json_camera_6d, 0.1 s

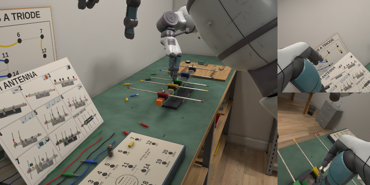R 159 -84 1147, 0 95 33, 2 33 -95, 16, tips 21 32 153, 23 81 155, 9 56 78. L -72 -178 581, -34 75 56, 73 59 -35, 119, tips 21 14 152, 30 -130 154, 6 -130 154. Base. Camera 498, 0 -93 -37
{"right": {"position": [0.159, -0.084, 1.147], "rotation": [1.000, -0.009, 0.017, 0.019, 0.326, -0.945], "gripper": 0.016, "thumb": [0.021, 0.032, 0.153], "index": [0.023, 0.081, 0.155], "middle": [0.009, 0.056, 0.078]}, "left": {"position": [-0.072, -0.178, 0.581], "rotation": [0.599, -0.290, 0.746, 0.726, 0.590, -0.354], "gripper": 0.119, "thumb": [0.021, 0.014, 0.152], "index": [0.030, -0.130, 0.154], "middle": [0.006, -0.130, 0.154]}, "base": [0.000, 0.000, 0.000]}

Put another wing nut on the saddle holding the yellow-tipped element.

{"right": {"position": [0.156, -0.077, 1.143], "rotation": [0.999, -0.018, 0.042, 0.045, 0.326, -0.944], "gripper": 0.001, "thumb": [0.023, 0.045, 0.150], "index": [0.025, 0.069, 0.152], "middle": [0.009, 0.056, 0.078]}, "left": {"position": [-0.071, -0.180, 0.581], "rotation": [0.600, -0.290, 0.746, 0.724, 0.593, -0.352], "gripper": 0.119, "thumb": [0.021, 0.013, 0.152], "index": [0.030, -0.130, 0.154], "middle": [0.006, -0.130, 0.154]}, "base": [0.000, 0.000, 0.000]}
